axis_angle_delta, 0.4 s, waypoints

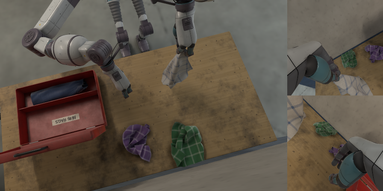R 777 -208 982, 0 -1 -100, 97 25 -1, 25, tips 21 35 153, 30 81 155, 5 81 155. L 795 57 1253, 0 0 -100, -100 1 0, 0, tips 20 -50 154, 30 -61 154, 5 -65 155. Base. Camera 1165 -187 2020, -29 6 -96, 30 95 -4

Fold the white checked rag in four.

right position: 0.0 0.0 0.0; gripper: 2.6; thumb: 0.0 0.0 0.0; middle: 0.0 0.0 0.0
left position: 0.0 0.0 0.0; thumb: 0.6 -3.6 -1.6; index: -0.1 2.1 -1.0; middle: 0.2 1.3 -0.6
base: 0.0 0.0 0.0
